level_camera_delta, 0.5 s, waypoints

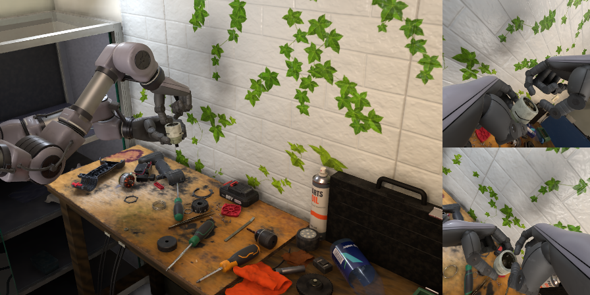R -137 473 1169, 11 99 -7, 63 -1 78, 5, tips 16 31 107, 22 60 108, 5 43 71, -11 40 63, -27 38 57. L -142 516 1176, 63 13 -77, -78 8 -62, 33, tips 15 -21 124, 23 -72 125, 5 -65 126, -12 -43 56, -28 -40 51. Base. Camera 1462, -1 43 90, 100 3 0

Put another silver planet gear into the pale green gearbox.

R491479507502525499504t499498501i500504502m500500503r500500503l500500502 L500500500500500500485t507457482i499521494m500519492r500500500l500500500 B500500500
